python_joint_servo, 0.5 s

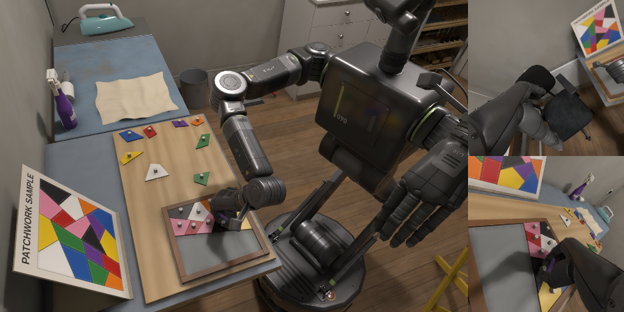R joints 92 7 -105 82 71 -106 145, 494 -55 41, -1 0 -100, 34 -94 0, 2, tips 16 35 124, 16 60 126, 7 44 66, -10 42 59, -21 40 54. L joints 121 62 -68 113 92 -105 50, 389 282 396, 0 0 -100, -100 0 0, 96, tips 15 12 123, 21 -106 124, 4 -106 125, -13 -107 122, -28 -104 102. Torso joints 282. Camera 810 354 819, -45 -55 -71, -80 60 5
right.servo_j([1.610, 0.117, -1.824, 1.438, 1.237, -1.855, 2.532])
right.gripper.move(0.002)
right.move_thumb(0.016, 0.035, 0.124)
right.move_index(0.016, 0.060, 0.126)
right.move_middle(0.007, 0.044, 0.066)
right.move_ring(-0.010, 0.042, 0.059)
right.move_little(-0.021, 0.040, 0.054)
left.servo_j([2.113, 1.090, -1.181, 1.973, 1.601, -1.833, 0.872])
left.gripper.move(0.096)
left.move_thumb(0.015, 0.012, 0.123)
left.move_index(0.021, -0.106, 0.124)
left.move_middle(0.004, -0.106, 0.125)
left.move_ring(-0.013, -0.107, 0.122)
left.move_little(-0.028, -0.104, 0.102)
torso.move(0.282)

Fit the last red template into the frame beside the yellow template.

right.servo_j([1.679, 0.237, -1.818, 1.559, 1.269, -1.874, 2.522])
right.gripper.move(0.015)
right.move_thumb(0.016, 0.026, 0.125)
right.move_index(0.015, 0.067, 0.126)
right.move_middle(0.007, 0.044, 0.068)
right.move_ring(-0.010, 0.043, 0.062)
right.move_little(-0.020, 0.038, 0.057)
left.servo_j([2.114, 1.088, -1.180, 1.972, 1.602, -1.835, 0.873])
